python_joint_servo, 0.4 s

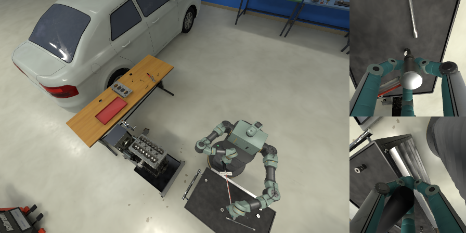R joints 104 17 -89 140 128 -111 33, 320 -47 969, 21 -2 -98, -58 80 -15, 2, tips 0 -7 148, 2 7 147, 12 -5 138. L joints 101 23 -89 63 129 -118 -65, 647 195 1027, 13 5 -99, 80 58 14, 14, tips 0 22 145, 11 -7 145, -9 -6 145. Torso joints 321. Base. Camera 793 -131 2515, -34 -36 -87, -62 78 -9
right.servo_j([1.807, 0.289, -1.560, 2.449, 2.231, -1.935, 0.575])
right.gripper.move(0.002)
right.move_thumb(0.000, -0.007, 0.148)
right.move_index(0.002, 0.007, 0.147)
right.move_middle(0.012, -0.005, 0.138)
left.servo_j([1.771, 0.404, -1.553, 1.093, 2.251, -2.057, -1.139])
left.gripper.move(0.014)
left.move_thumb(0.000, 0.022, 0.145)
left.move_index(0.011, -0.007, 0.145)
left.move_middle(-0.009, -0.006, 0.145)
torso.move(0.321)
base.move(0.000, 0.000, 0.000)

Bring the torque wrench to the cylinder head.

right.servo_j([1.812, 0.288, -1.558, 2.451, 2.233, -1.933, 0.578])
right.gripper.move(0.000)
right.move_thumb(0.000, -0.002, 0.146)
right.move_index(0.001, 0.001, 0.146)
right.move_middle(0.000, 0.000, 0.146)
left.servo_j([1.773, 0.405, -1.554, 1.100, 2.245, -2.056, -1.134])
left.gripper.move(0.027)
left.move_thumb(-0.002, -0.010, 0.125)
left.move_index(-0.020, 0.018, 0.113)
left.move_middle(0.022, 0.016, 0.115)
base.move(-0.002, -0.107, -0.041)
